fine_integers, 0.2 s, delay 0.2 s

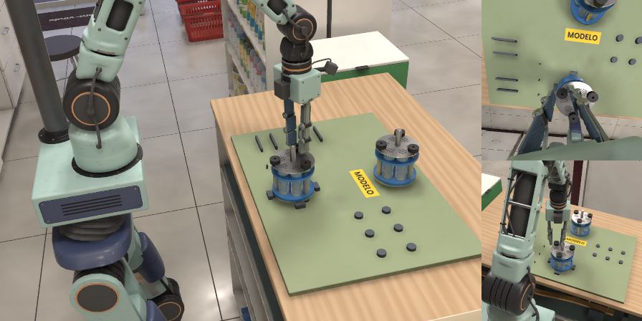R 456 22 133, 0 0 -100, 36 -93 0, 34. Base. Camera 148 -1032 832, 13 82 -56, 98 -21 -7
45626,2220,13285,30847,5829,-29,3350,0,0,0

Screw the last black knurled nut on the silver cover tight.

45574,2096,13181,28719,12679,-24,3039,-13,4,-1
